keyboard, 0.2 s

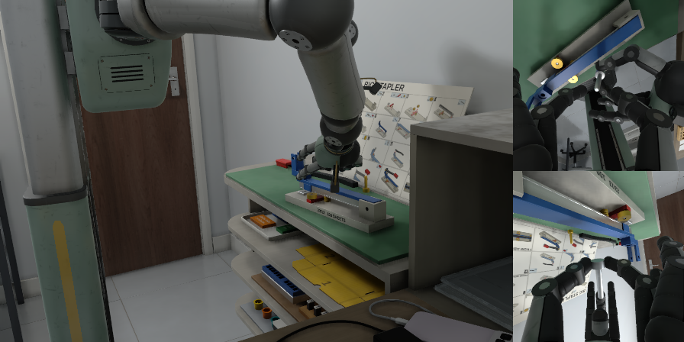R 158 293 1122, 6 55 83, -99 -5 10, 12, tips 0 -16 144, 23 79 145, 0 13 146, -23 78 145. L 165 234 1142, -10 98 -18, -9 -19 -98, 29, tips 0 25 145, 23 -96 135, 0 -22 146, -23 -99 133. Base. Camera 1203, -2 25 97, 100 6 0

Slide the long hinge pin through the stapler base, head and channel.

R> x12 L> d17 r28 w11 k3 e1 j3 index 0 -3 -2 ring 0 -2 -1
